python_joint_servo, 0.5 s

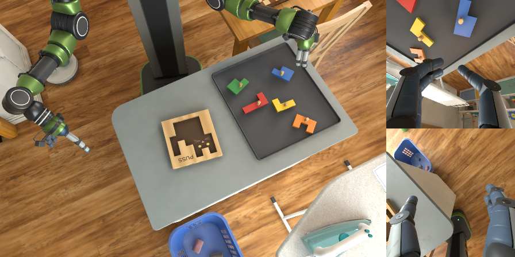R joints 23 19 86 47 -88 86, 640 -354 189, 33 -2 -94, -34 -93 -10, 126, tips 0 -75 146, 12 74 147, -12 74 147. L joints 41 9 100 -37 -100 -78, 408 589 176, 26 19 -95, -82 56 -11, 27, tips 0 22 146, 12 -21 146, -12 -21 146. Torso joints 824. Base. Camera 944 111 1110, -32 0 -95, 13 99 -4
right.servo_j([0.405, 0.327, 1.499, 0.816, -1.533, 1.509])
right.gripper.move(0.126)
right.move_thumb(0.000, -0.075, 0.146)
right.move_index(0.012, 0.074, 0.147)
right.move_middle(-0.012, 0.074, 0.147)
left.servo_j([0.722, 0.154, 1.746, -0.648, -1.741, -1.357])
left.gripper.move(0.027)
left.move_thumb(0.000, 0.022, 0.146)
left.move_index(0.012, -0.021, 0.146)
left.move_middle(-0.012, -0.021, 0.146)
torso.move(0.824)
base.move(0.000, 0.000, 0.000)

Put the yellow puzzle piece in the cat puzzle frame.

right.servo_j([0.405, 0.323, 1.509, 0.815, -1.536, 1.511])
left.servo_j([0.726, 0.150, 1.752, -0.645, -1.738, -1.360])
left.gripper.move(0.026)
left.move_thumb(0.000, 0.023, 0.146)
base.move(0.031, 0.003, -0.141)
